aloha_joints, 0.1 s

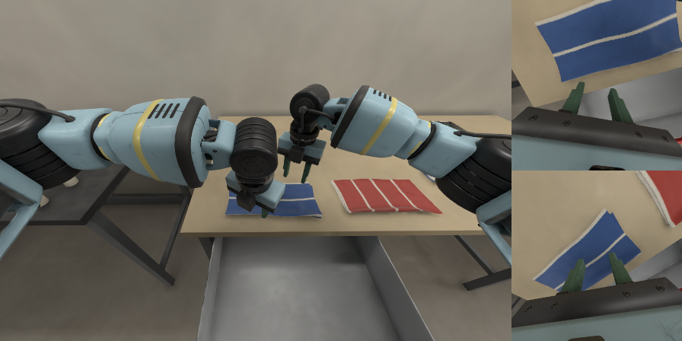R joints 117 24 -83 81 -90 98 87, 566 -117 932, -5 1 -100, -49 -87 2, 44. L joints 127 15 -94 107 87 -86 62, 453 1 931, 17 0 -99, -49 -87 -8, 44. Torso joints 381. Base. Head 0 43. Camera 206 0 1288, 73 0 -68, 0 -100 0
[2.218, 0.260, -1.648, 1.863, 1.522, -1.494, 1.080, 0.40, 2.048, 0.412, -1.441, 1.411, -1.564, 1.708, 1.513, 0.40, 0.381, 0.000, 0.000, 0.000, -0.001, 0.752]

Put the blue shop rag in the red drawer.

[2.216, 0.218, -1.680, 1.847, 1.478, -1.463, 1.237, 0.40, 2.031, 0.359, -1.453, 1.347, -1.581, 1.685, 1.378, 0.40, 0.382, 0.000, 0.000, 0.000, -0.001, 0.755]
